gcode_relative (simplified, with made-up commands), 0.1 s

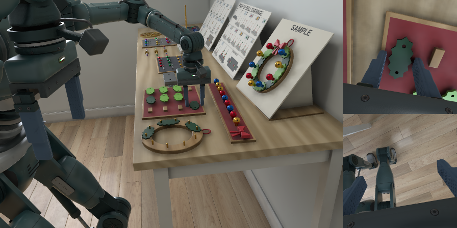R 281 -289 1044, 0 0 -100, 0 -100 0, 110. L 445 307 821, 0 0 -100, -99 -15 0, 42. Base. Camera 503 -670 1253, -13 89 -43, 99 11 -7

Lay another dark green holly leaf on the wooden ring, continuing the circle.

T2 G91 G1 X-0.1 Y-0.1 Z0.0 A0.3 B-0.3 C0.0 S27.5
